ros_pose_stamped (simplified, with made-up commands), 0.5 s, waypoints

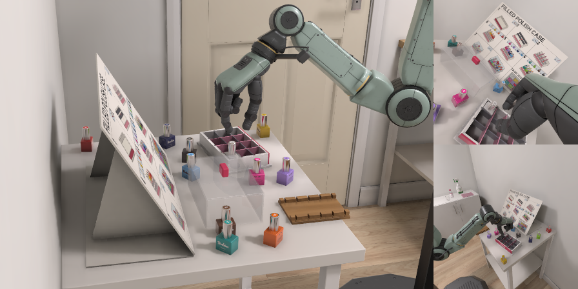R 516 -73 98, 2 1 -100, 97 22 2, 13, tips 20 33 149, 21 79 150, 8 53 89, -13 48 79. Base. Camera 865 1152 632, -22 -88 -42, -97 23 2
pose: {position: {x: 0.5161, y: -0.0730, z: 0.0979}, orientation: {x: 0.622, y: 0.783, z: 0.011, w: 0.005}}
gripper: {position: 0.0133}
thumb: {thumb_x: 0.0200, thumb_y: 0.0334, thumb_z: 0.1490}
index: {index_x: 0.0206, index_y: 0.0791, index_z: 0.1504}
middle: {middle_x: 0.0082, middle_y: 0.0526, middle_z: 0.0889}
ring: {ring_x: -0.0134, ring_y: 0.0481, ring_z: 0.0795}
base: {forward: 0.0000, left: 0.0000, turn_left: 0.000}

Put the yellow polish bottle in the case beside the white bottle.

pose: {position: {x: 0.4181, y: -0.2121, z: 0.0972}, orientation: {x: 0.699, y: 0.715, z: 0.003, w: 0.001}}
gripper: {position: 0.0138}
thumb: {thumb_x: 0.0202, thumb_y: 0.0333, thumb_z: 0.1490}
index: {index_x: 0.0205, index_y: 0.0789, index_z: 0.1504}
middle: {middle_x: 0.0082, middle_y: 0.0527, middle_z: 0.0892}
base: {forward: -0.0002, left: 0.0000, turn_left: 0.000}
